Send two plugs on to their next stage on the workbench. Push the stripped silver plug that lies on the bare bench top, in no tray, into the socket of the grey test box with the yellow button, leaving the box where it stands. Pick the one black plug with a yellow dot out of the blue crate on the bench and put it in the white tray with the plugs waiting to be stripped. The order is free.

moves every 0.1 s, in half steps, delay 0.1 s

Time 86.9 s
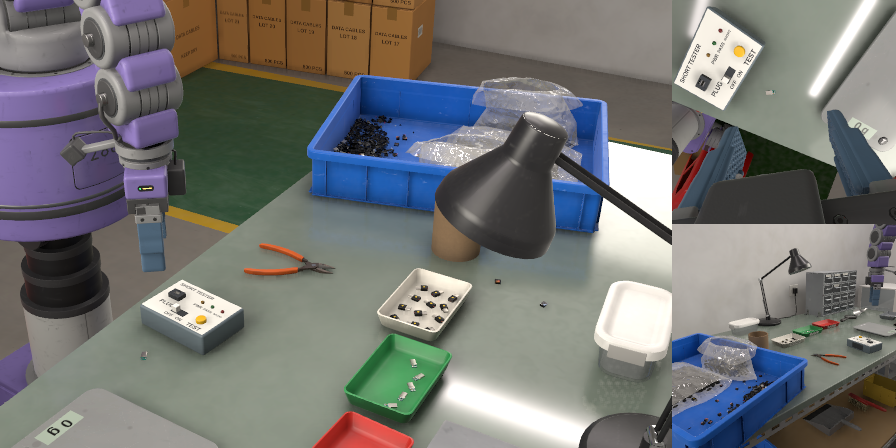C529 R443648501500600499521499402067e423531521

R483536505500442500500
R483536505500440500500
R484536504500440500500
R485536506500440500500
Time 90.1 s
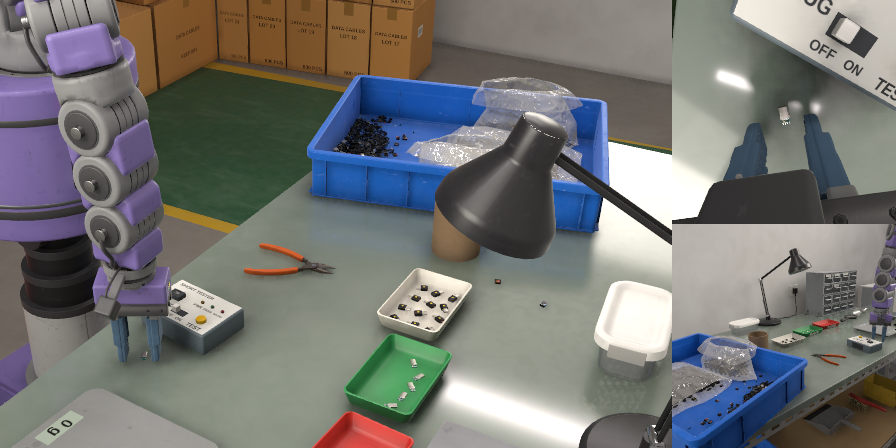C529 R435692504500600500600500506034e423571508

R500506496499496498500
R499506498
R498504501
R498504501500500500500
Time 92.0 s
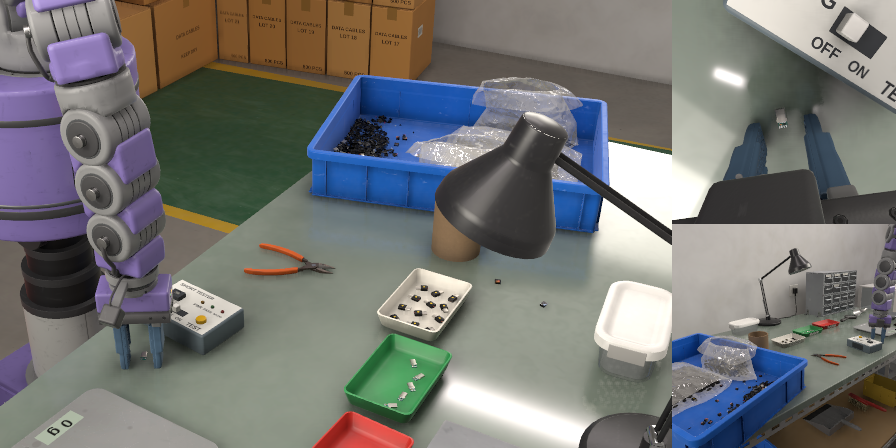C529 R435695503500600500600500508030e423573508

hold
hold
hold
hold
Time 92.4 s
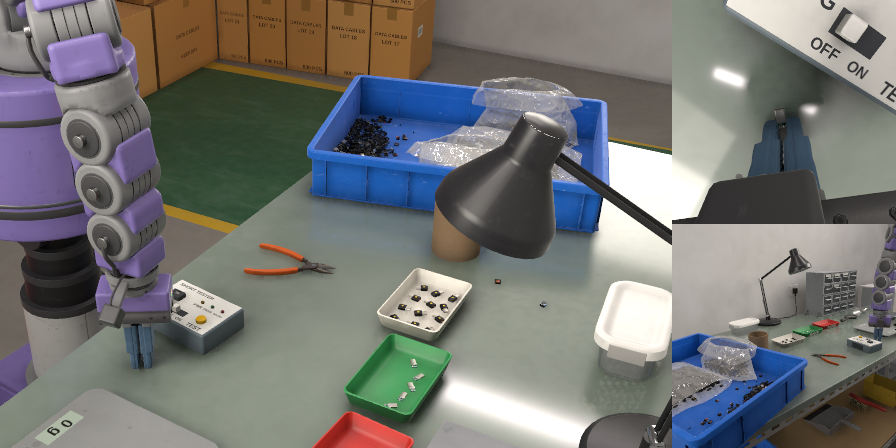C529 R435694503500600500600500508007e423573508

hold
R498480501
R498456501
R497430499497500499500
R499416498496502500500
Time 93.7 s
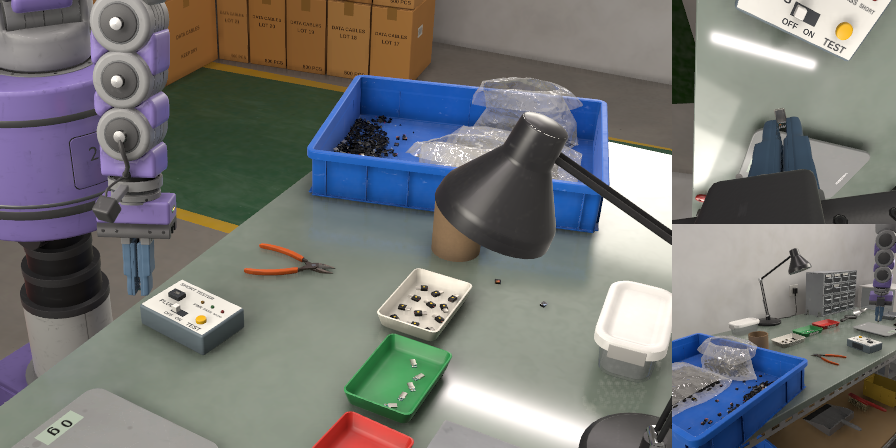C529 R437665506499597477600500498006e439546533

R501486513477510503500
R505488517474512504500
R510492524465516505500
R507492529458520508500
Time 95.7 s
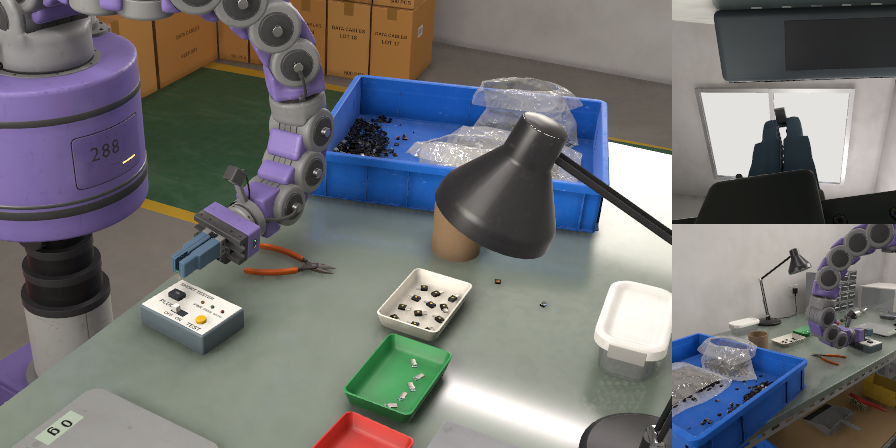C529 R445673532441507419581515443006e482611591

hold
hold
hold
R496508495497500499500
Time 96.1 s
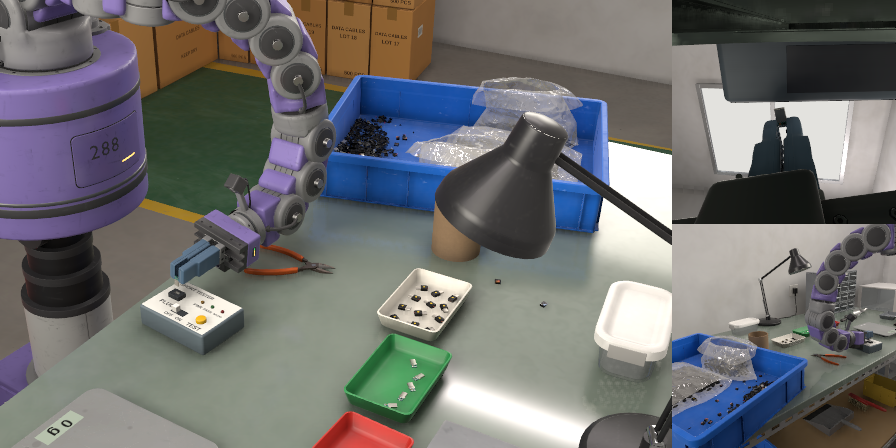C529 R444675532441506419580516443006e482614590

R494514496
R494510496
hold
hold
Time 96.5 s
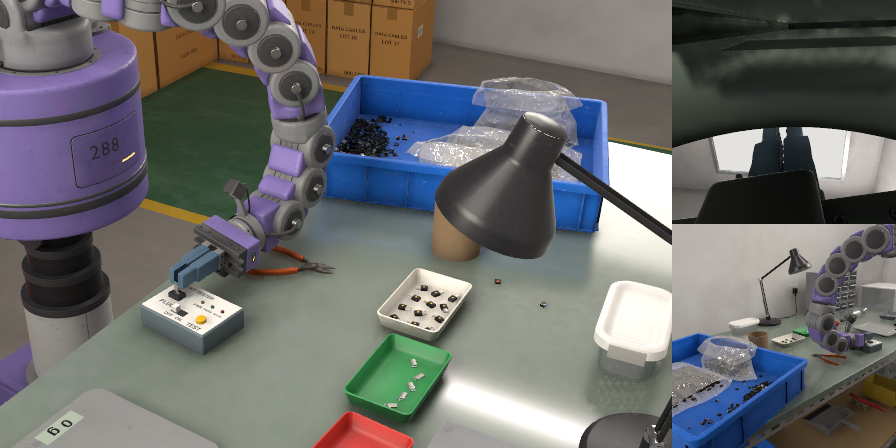C529 R444677531441505419580515442006e482616588

hold
R498504501
R498506501
R496504501
R496502500
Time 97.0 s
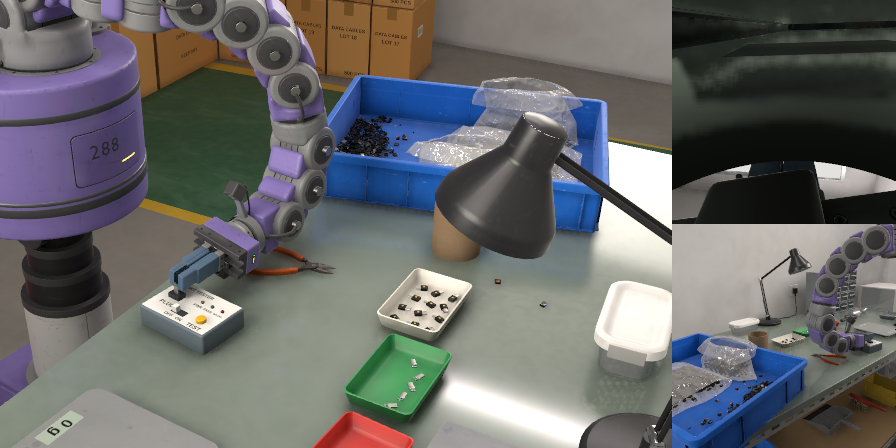C529 R444678531441505419580515442006e482617588

R496504500
Re513510510
hold
R499504503
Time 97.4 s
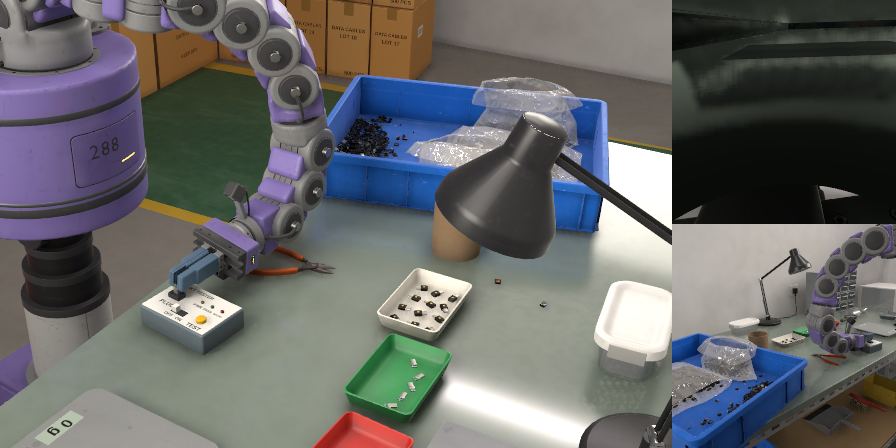C529 R444678531441504419580515442006e483618589

hold
hold
R498498501
hold
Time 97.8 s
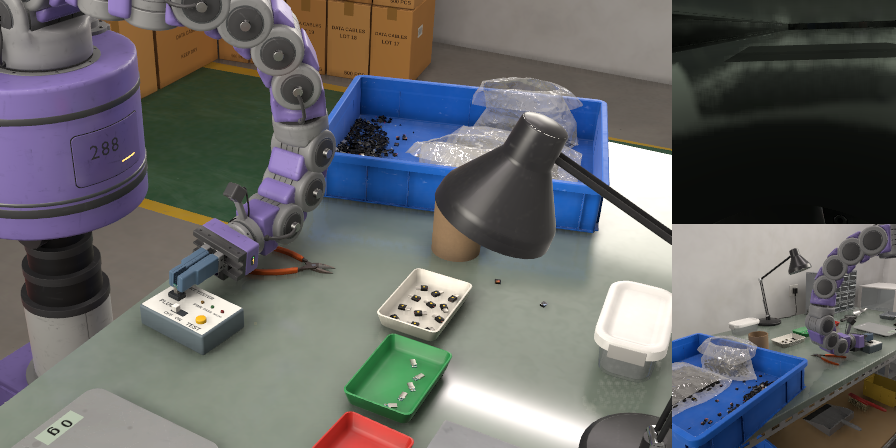C529 R444678531441505419580515442006e483618589

hold
R501498502
hold
R498500501
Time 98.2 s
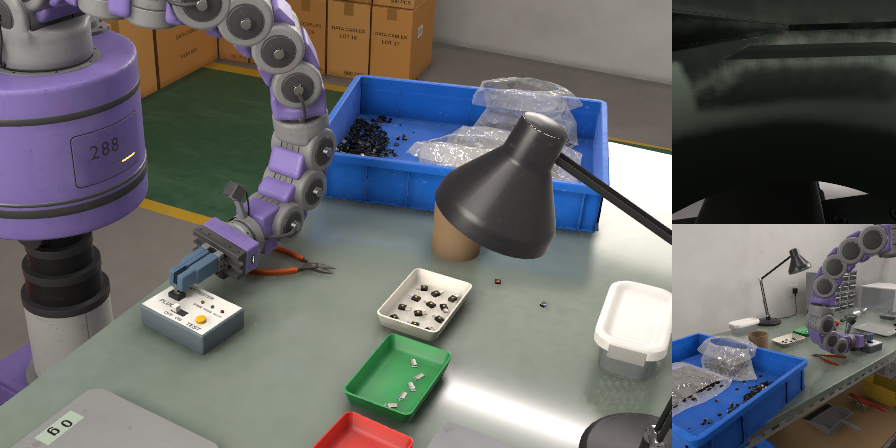C529 R444678531441505419580515442006e483617589

R498502501
hold
R497502499
hold
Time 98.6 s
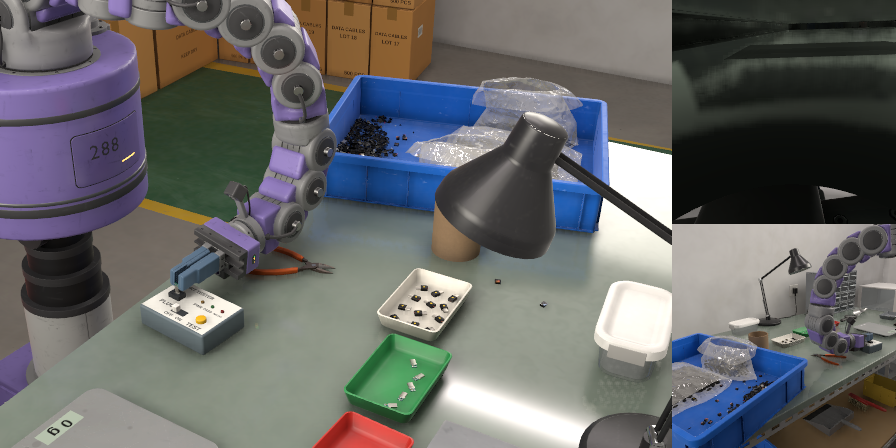C529 R444678532441505419580515442006e483618590

hold
R497500499
hold
R497498499
hold
R497500499
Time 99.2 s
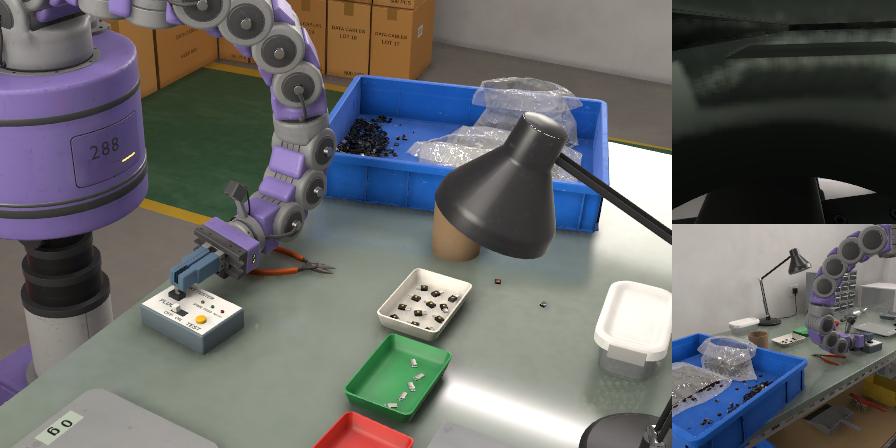C529 R444678532441505419580515442006e483617590

R498502501
hold
R498502501
hold
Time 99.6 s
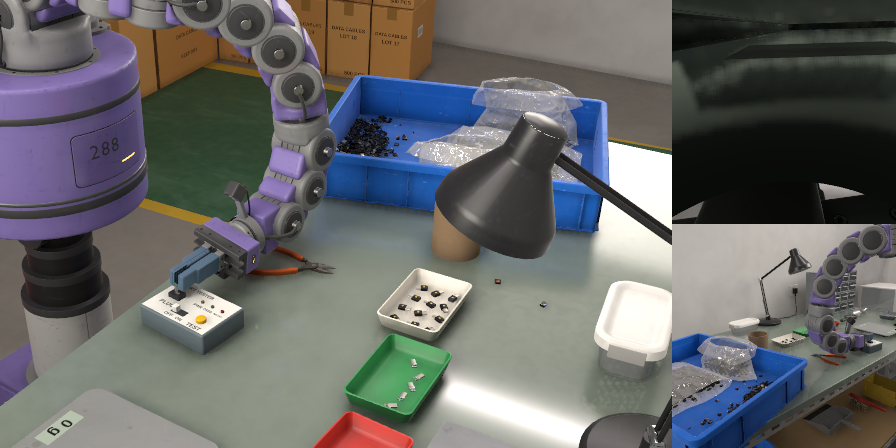C529 R444678532441505419580515442006e483618590

hold
R497500499
hold
R497498499
hold
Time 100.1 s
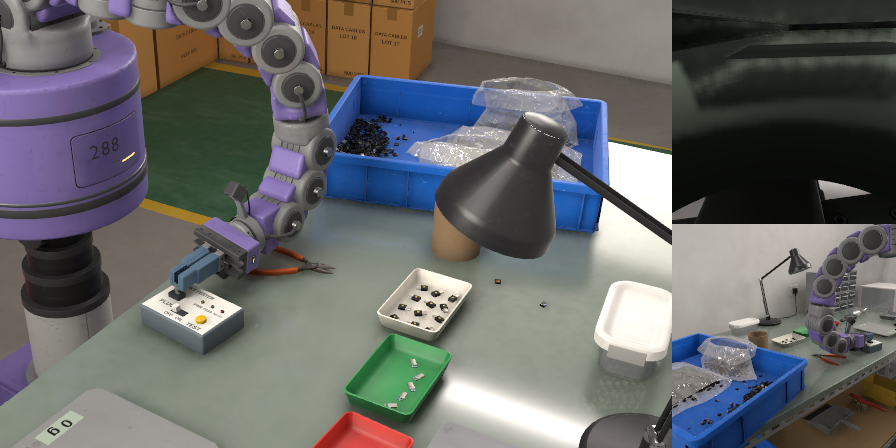C529 R444678532441505419580515442006e483618589

R498500501
R498502501
hold
R497502499
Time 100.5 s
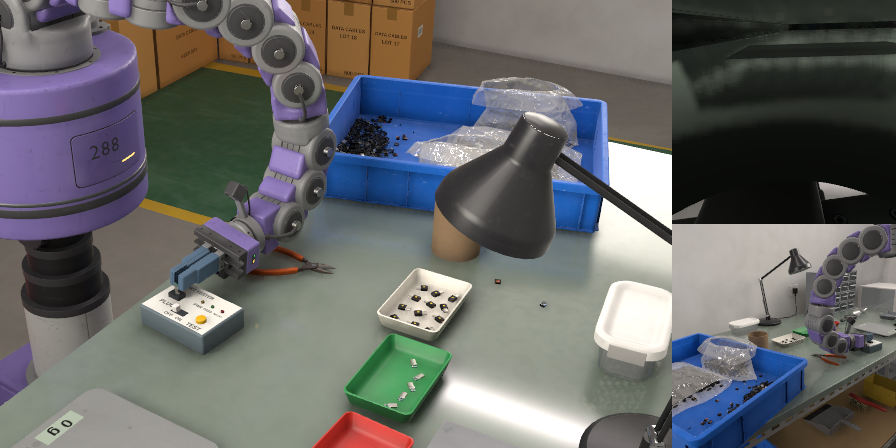C529 R444678532441505419580515442006e483618590

hold
hold
R497500499
R497498499
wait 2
R497500499
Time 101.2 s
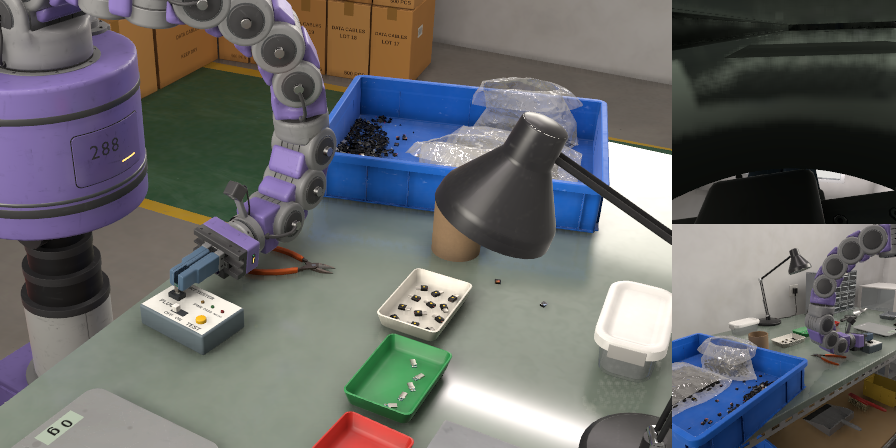C529 R444678532441505419580515442006e483617590

R497502499
hold
R497502499
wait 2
R497500499
R497498499
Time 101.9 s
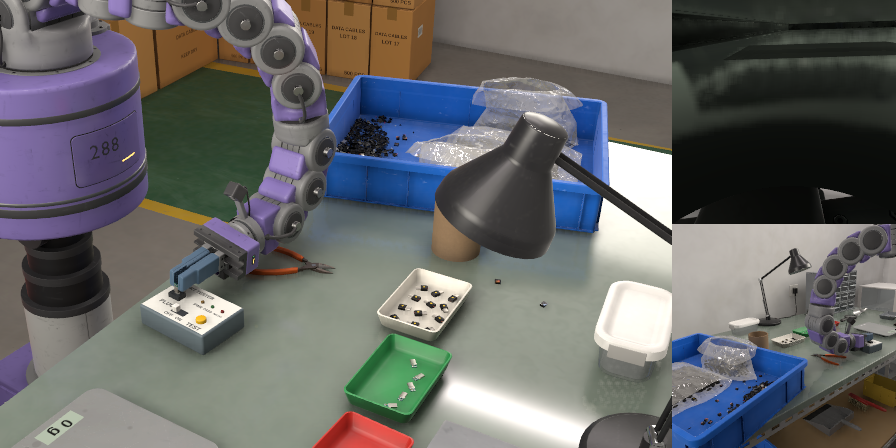C529 R444678531441505419580515442006e483618589

hold
hold
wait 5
R497502499
hold
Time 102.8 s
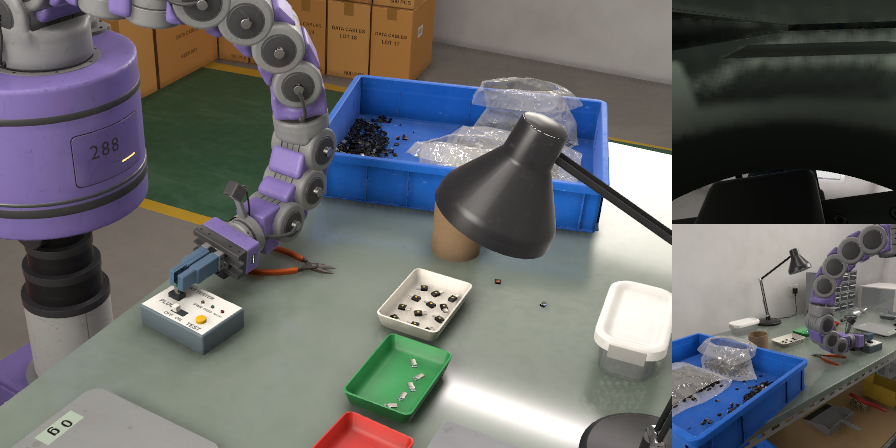C529 R444678531441505419580515442006e483617589

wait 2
R498500501
hold
R500500500
hold
R499500498
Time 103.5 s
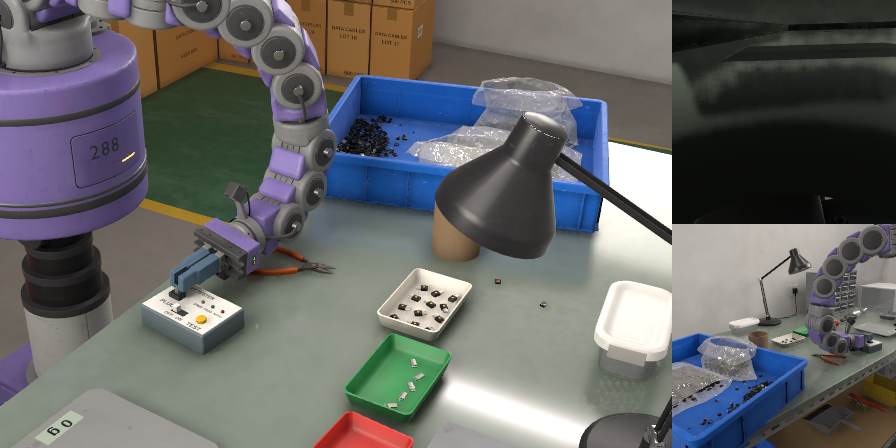C529 R444678531441505419580515442006e483618589

R497500499499500498500
R498500501494500491500
R496502501490500487500
R494502502488500486500
R494502502490502485500
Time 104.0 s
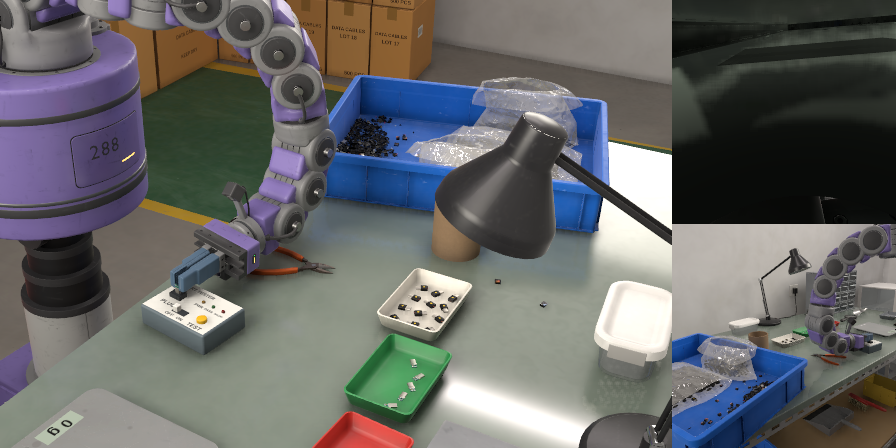C529 R444679531441505419581508442006e483618589

R494502500494502490500
hold
hold
R496502501497500499500
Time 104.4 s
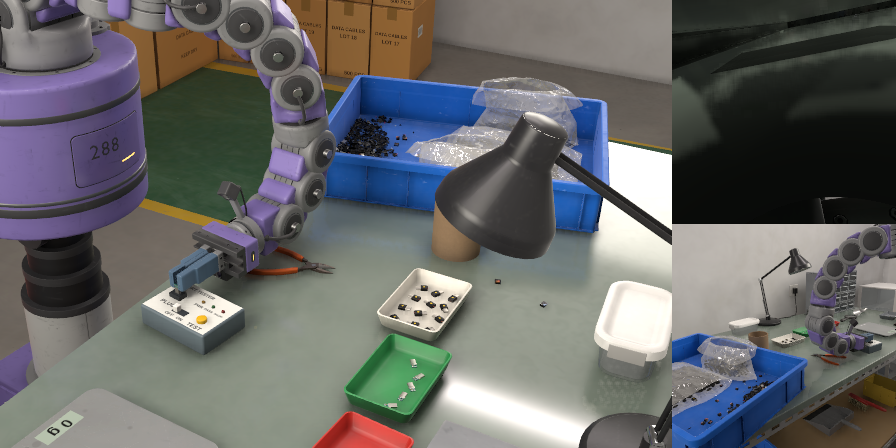C529 R444679532441504419581499441006e483619589

R496502501496500501500
R498502501495500504500e509524505
R498502501495500504500e509524507
hold
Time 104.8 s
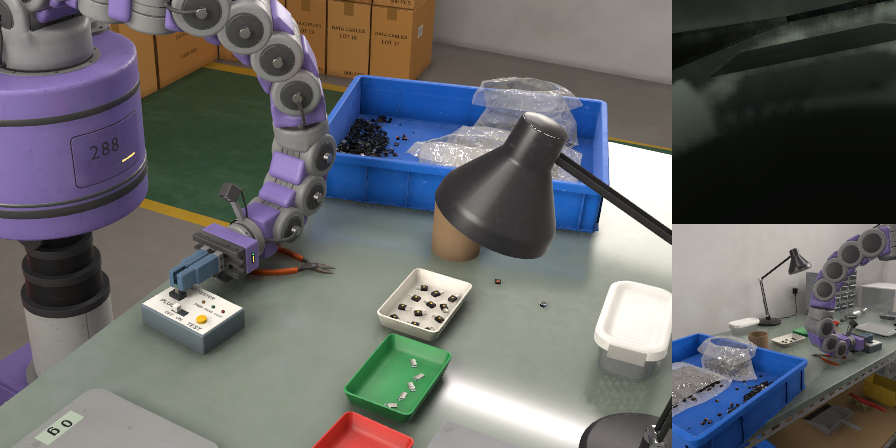C529 R444679532441500419581498441006e483621590

hold
hold
R497500499500500500500
hold
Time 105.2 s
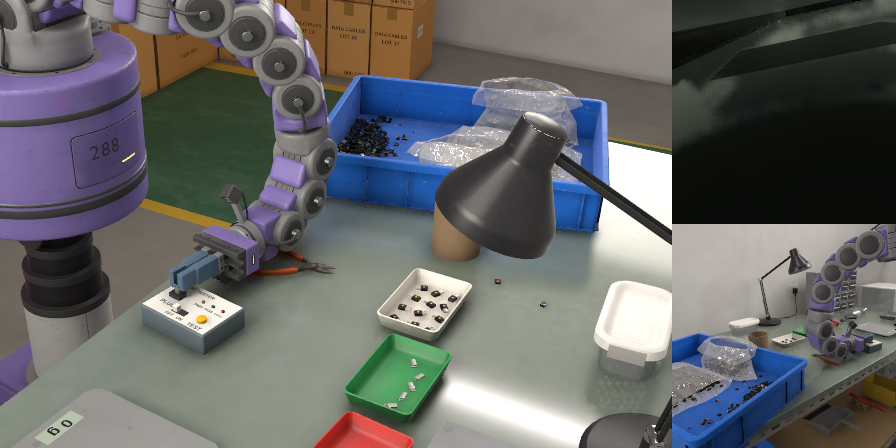C529 R444679532441498419581498441006e484622590

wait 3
R497498499500500500500
hold
hold
R498500501500500500518
hold
hold
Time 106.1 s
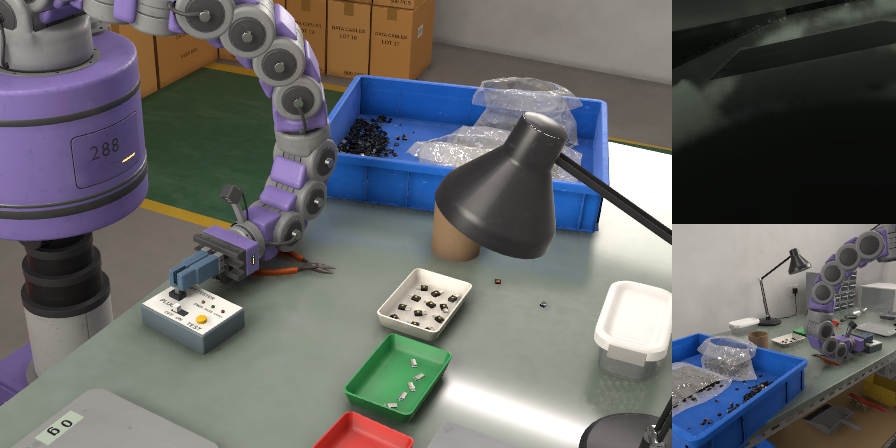C529 R444679532441498420580498441008e484623590

R497498499
hold
R497486499501500497500
R497466499
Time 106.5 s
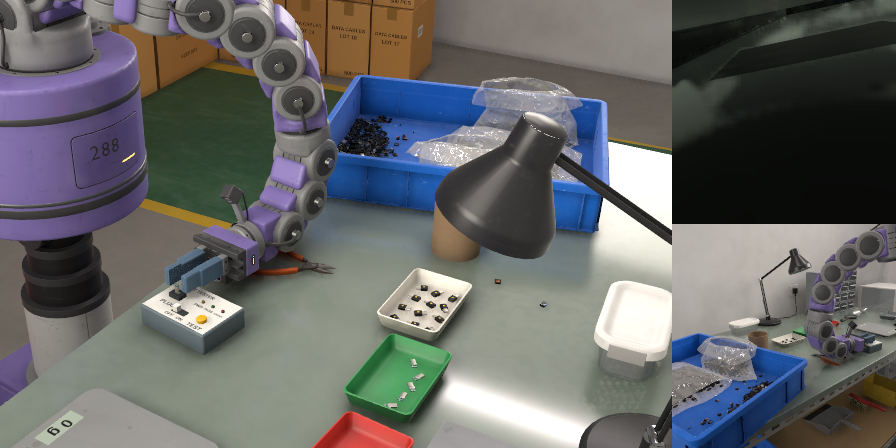C529 R444679532441498420580498441024e484623590

R496456501507506495500
R494456502514518488500
R492464501522530480500
R488484503528538474500
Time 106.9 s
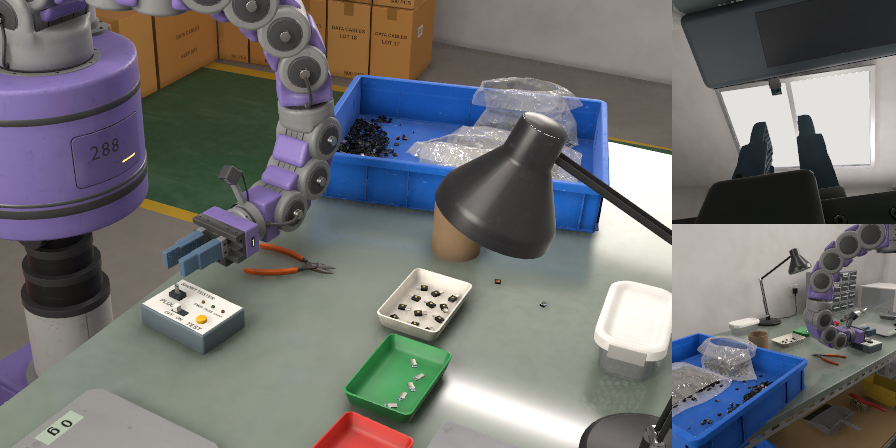C529 R443670532436505423577498436024e486609591

R489500504527542465500
R491506504526544462500
R491510504526544462500
R493510505522544459500
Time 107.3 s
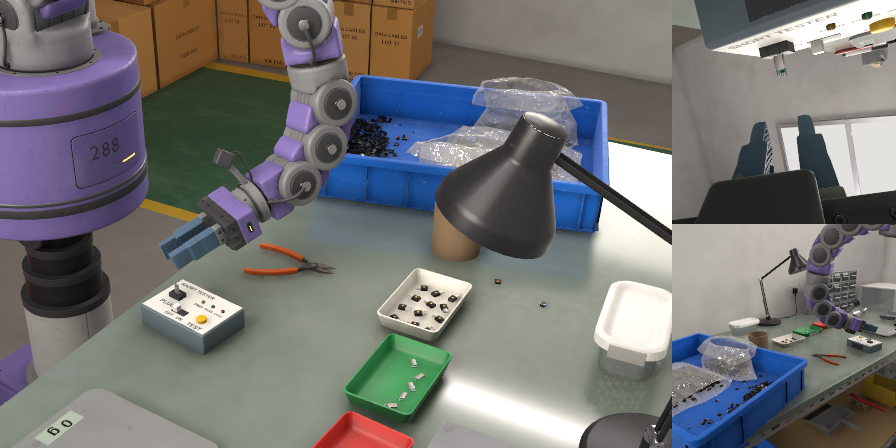C529 R441669533422536449554498416024e487589576

R493510505518544458500
R497508503513544456500
R501508502510544455500
R503506501506544457500
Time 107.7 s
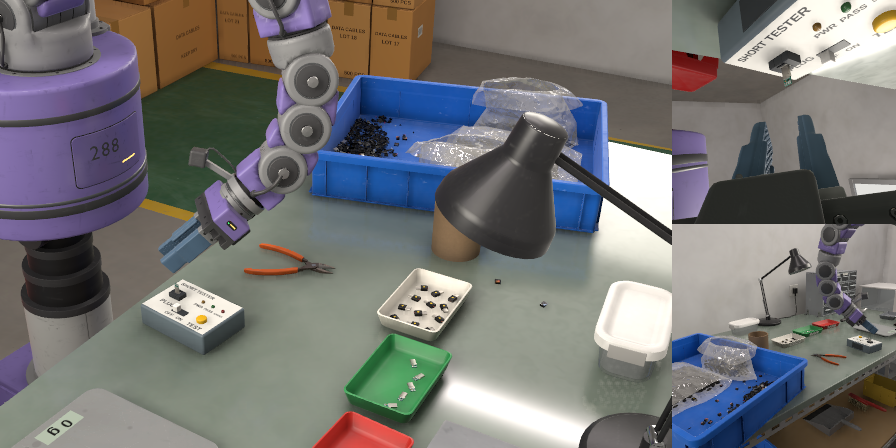C529 R440671534427565482522498403024e479572555

R501506502504544455500
R503504501499544455500
R504504499495544455500
R506506498491544456500
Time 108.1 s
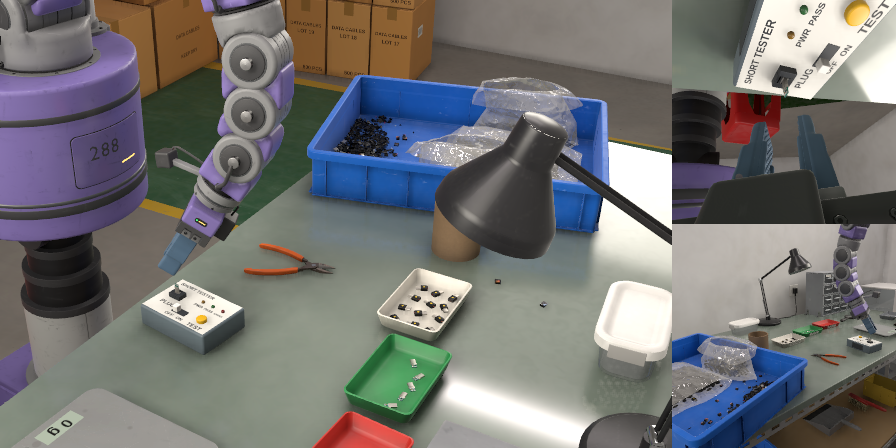C529 R442673534451587504489499401024e463559538

R507508495487544458500
R506512498486542460500
R507514495486538465500
R503516497486532471500
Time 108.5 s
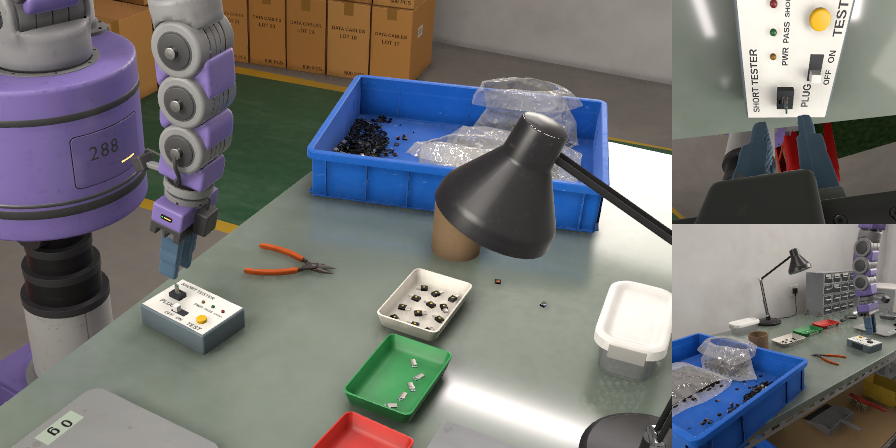C529 R443675533483598507457499410024e447553531

R499516498490522480500
R499516498493512488500
R499514498495506493500
hold
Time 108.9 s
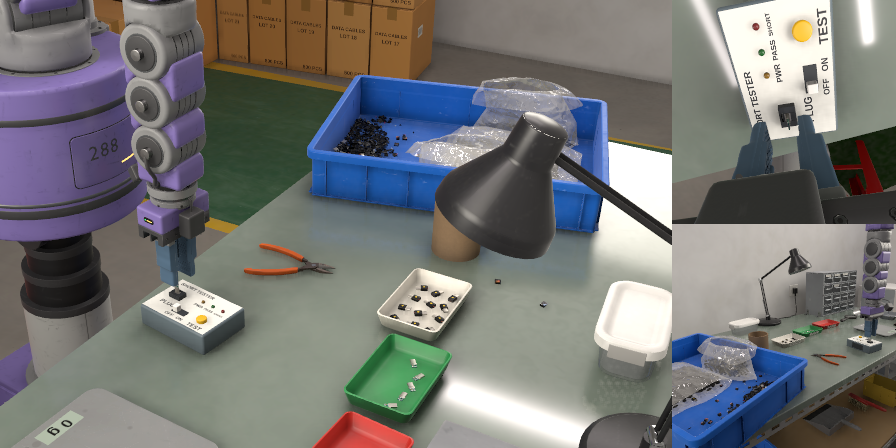C529 R445678532499600500441500419024e443555532

hold
hold
R493502499
R490504496
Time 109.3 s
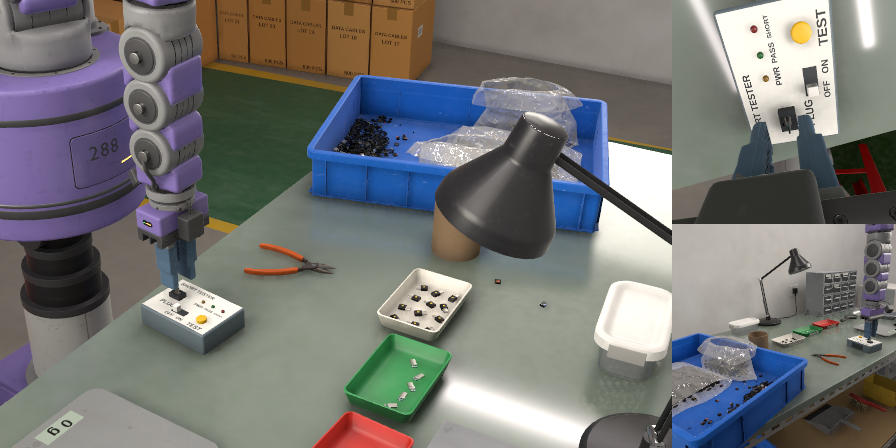C529 R444679533500600499441500420024e444556532

R492506497
R497510499500500500490
R497510499
R497508499
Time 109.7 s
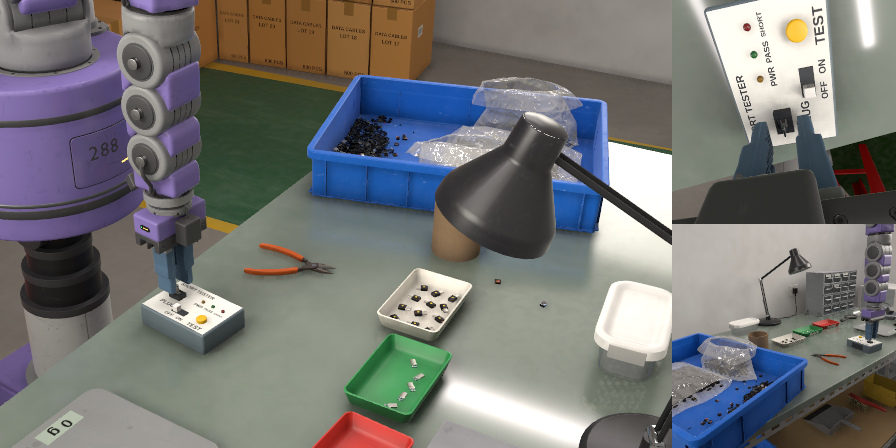C529 R443681532500600500441500419018e444558531

R497506499
hold
hold
hold
R497500499500500500486
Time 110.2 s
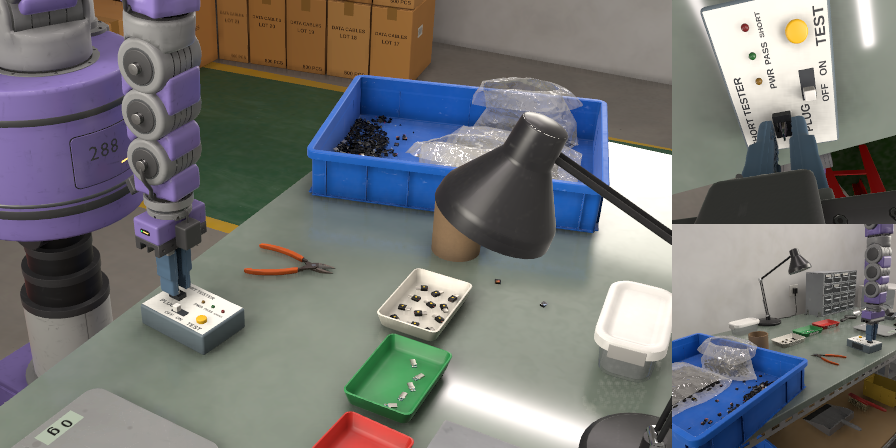C529 R443682532500600499441500419014e444560531

hold
hold
hold
hold
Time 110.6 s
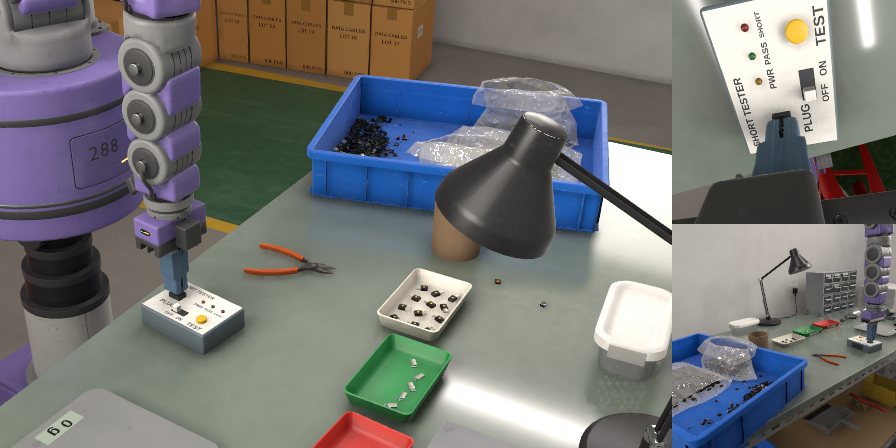C529 R443682532500600499441499419002e444560531

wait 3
R497504499
R497508499
R497512499
R497512499
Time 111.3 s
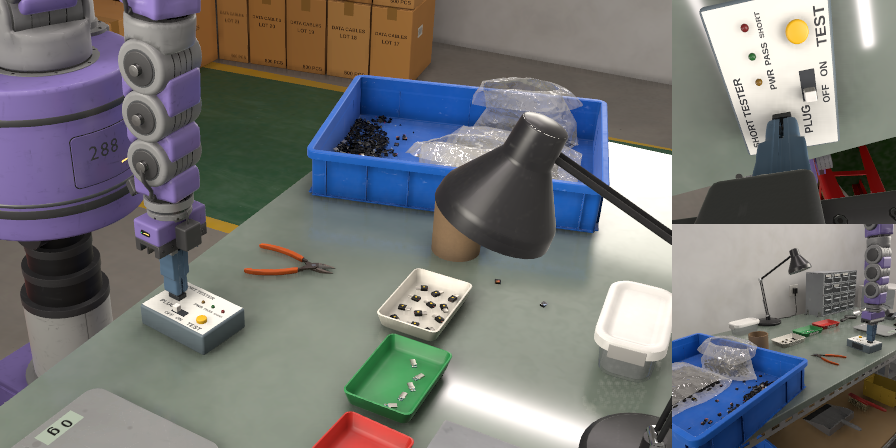C529 R443683532500600499441499419002e444560531

hold
hold
hold
R498510501
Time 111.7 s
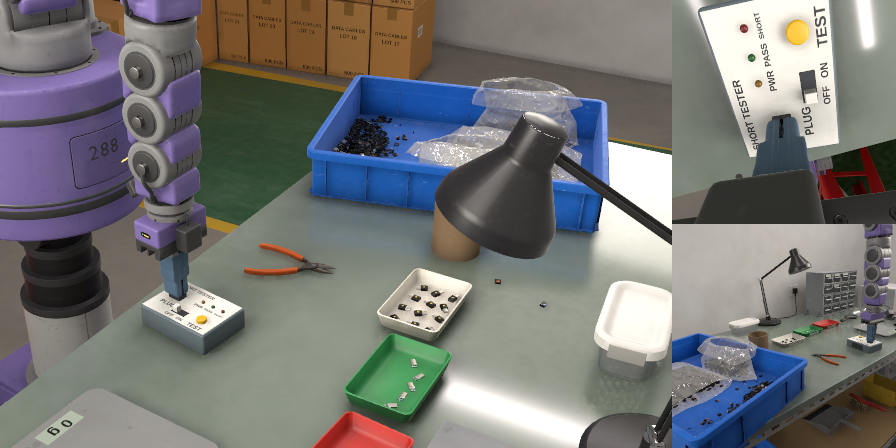C529 R443683532500600499441499419002e445561530

hold
R496508501
hold
hold
R496506500
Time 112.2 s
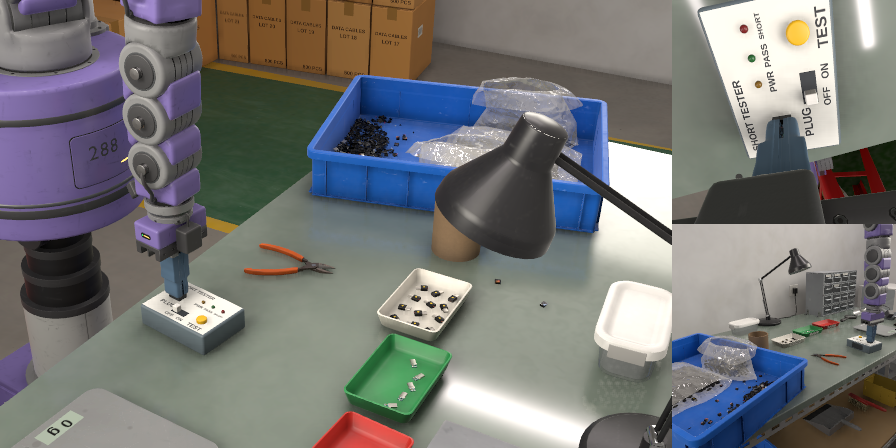C529 R444684532500600499441499420002e445561530

R496502501500500500513
hold
hold
hold
R497500499
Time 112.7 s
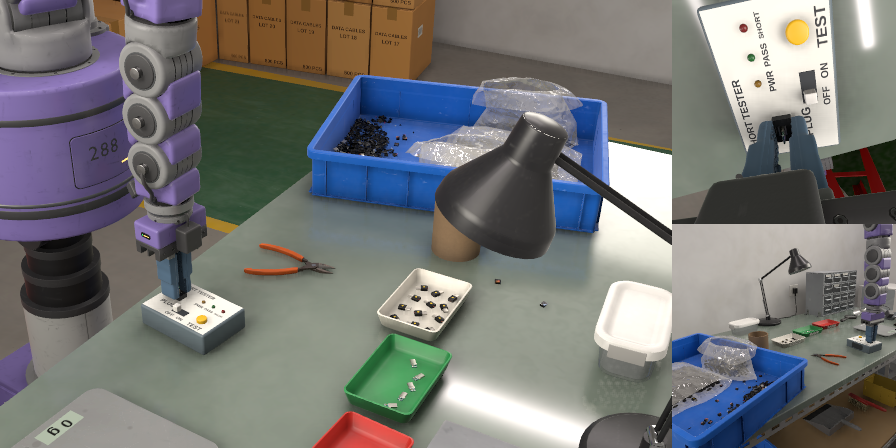C529 R444684532500600499441499420014e445561531

R497494499
R496486501
R496488501
hold
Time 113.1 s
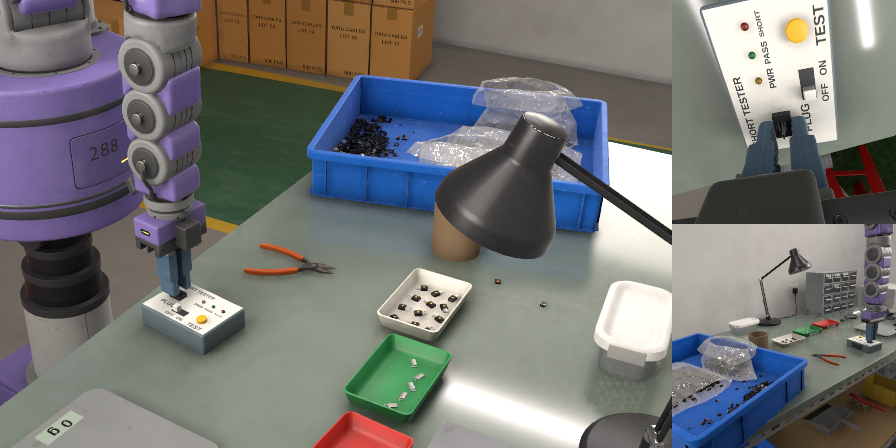C529 R443682532500600499441499420015e445560531

hold
R499494498
R499490498500500500485
R499494498
hold
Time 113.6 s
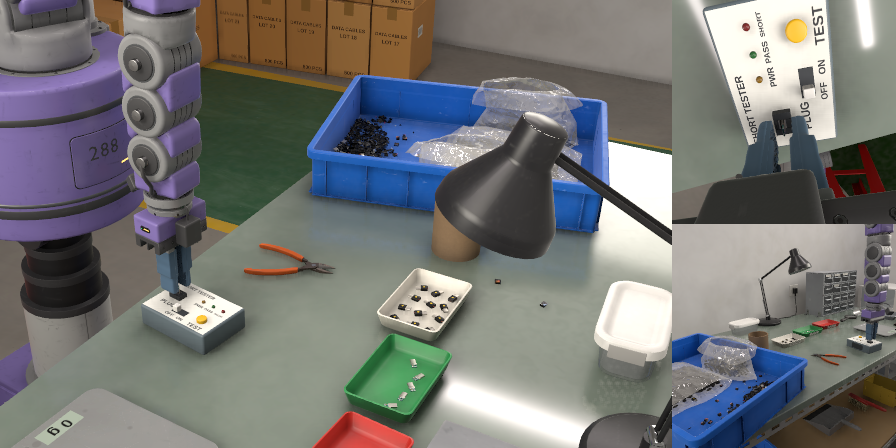C529 R443681532500600499441499420011e444558531

hold
hold
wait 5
R497504499
R497508499
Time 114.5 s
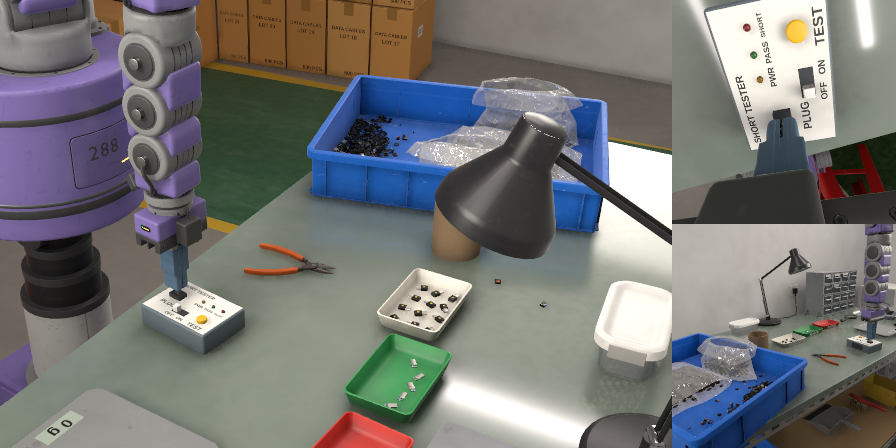C529 R444681532500600499441499420000e444558531

R497512499
R497516499
R499516498
R499516498
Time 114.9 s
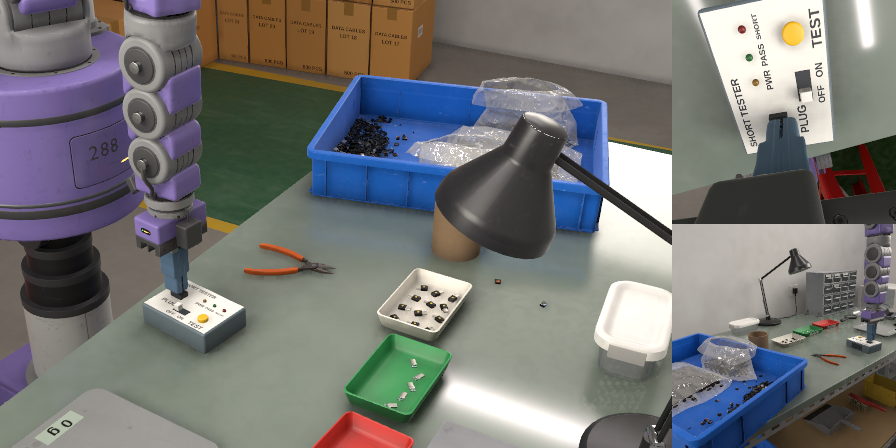C529 R444682532500600499441499420001e445559531

hold
hold
R499500498
hold
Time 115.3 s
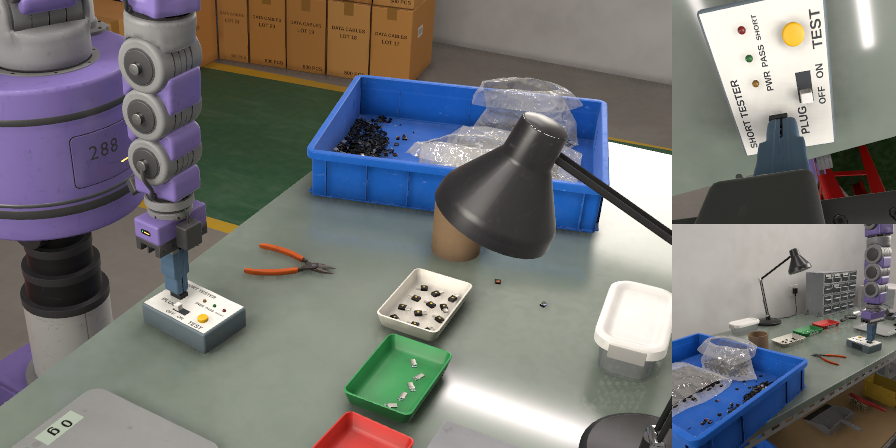C529 R444682532500600499441499420000e444560531

hold
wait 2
R497500499500500500517
hold
hold
